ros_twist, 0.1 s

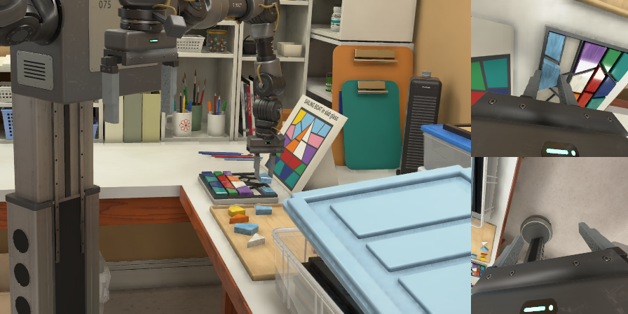R 511 -347 469, 0 0 -100, 0 -100 0, 110. L 87 663 71, 0 0 -100, -64 -77 0, 34. Base. Camera 1233 -1107 673, -56 79 -25, 81 59 5

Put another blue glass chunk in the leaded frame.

right_twist: {linear: {x: 0.000, y: 0.000, z: 0.000}, angular: {x: 0.00, y: 0.00, z: 0.00}}
right_gripper: {position: 0.110}
left_twist: {linear: {x: -0.001, y: 0.000, z: -0.007}, angular: {x: 0.00, y: 0.00, z: 0.00}}
left_gripper: {position: 0.000}
cmd_vel: {linear: {x: 0.000, y: 0.000}, angular: {z: 0.00}}
